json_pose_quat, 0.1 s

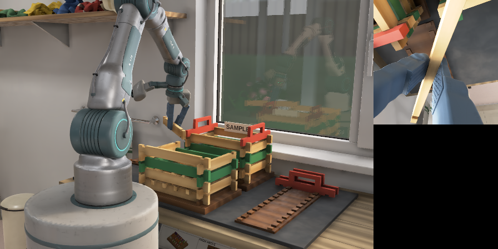R 473 381 219, 7 26 -96, -96 28 1, 11. Base. Camera -356 -987 526, 54 82 -18, 84 -55 1
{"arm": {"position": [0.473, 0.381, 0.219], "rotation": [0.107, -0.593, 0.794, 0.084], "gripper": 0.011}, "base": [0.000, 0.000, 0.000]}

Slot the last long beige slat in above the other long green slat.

{"arm": {"position": [0.476, 0.325, 0.225], "rotation": [0.096, -0.657, 0.743, 0.092], "gripper": 0.000}}
